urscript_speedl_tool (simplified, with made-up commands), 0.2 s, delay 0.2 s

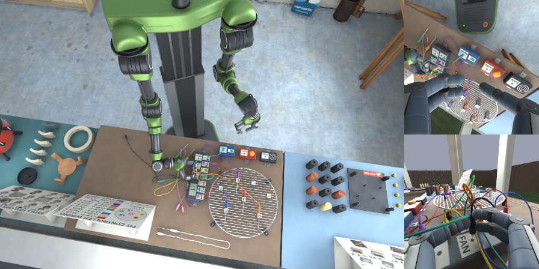R -40 1461 402, 85 1 -52, -52 -5 -85, 3, tips 0 -10 128, 12 9 131, -12 11 131. L 225 1306 605, -25 95 -20, 94 29 18, 22, tips 0 20 130, 12 -19 131, -12 -19 130. Base. Camera 2389, 0 91 41, 100 0 0

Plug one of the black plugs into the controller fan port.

right: speedl(in_tool([-0.028, -0.001, -0.022, 0.01, -0.16, 0.00]), a=5)
right: rq_move(255)
right: set_thumb([0.000, 0.000, 0.000])
right: set_index([0.000, 0.000, 0.000])
right: set_middle([0.000, 0.000, 0.000])
left: speedl(in_tool([0.000, 0.000, 0.000, 0.00, 0.00, 0.00]), a=5)
left: rq_move(209)
left: set_thumb([0.000, 0.000, 0.000])
left: set_index([0.000, 0.000, 0.000])
left: set_middle([0.000, 0.000, 0.000])
set_base([0.000, 0.000, 0.00])
